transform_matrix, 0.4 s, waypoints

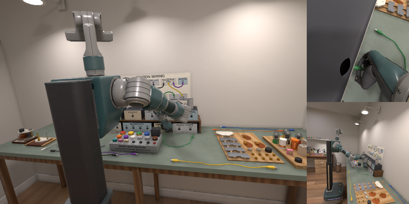R 659 -178 28, 37 34 -87, -5 -92 -39, 0, tips 14 37 105, 18 59 107, 7 45 63, -10 43 56, -22 42 50. Base. Camera -474 -348 529, 95 22 -21, 21 -98 -6
matrix: 0.928 -0.053 0.368 0.659 -0.187 -0.921 0.341 -0.178 0.321 -0.386 -0.865 0.028; gripper: 0.000; thumb: 0.014 0.037 0.105; index: 0.018 0.059 0.107; middle: 0.007 0.045 0.063; ring: -0.010 0.043 0.056; little: -0.022 0.042 0.050
base: 0.000 0.000 0.000

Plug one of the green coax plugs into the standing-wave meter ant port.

matrix: 0.929 -0.035 0.369 0.668 -0.174 -0.920 0.352 -0.171 0.327 -0.391 -0.860 0.034; thumb: 0.021 0.061 0.088; index: 0.025 0.033 0.087
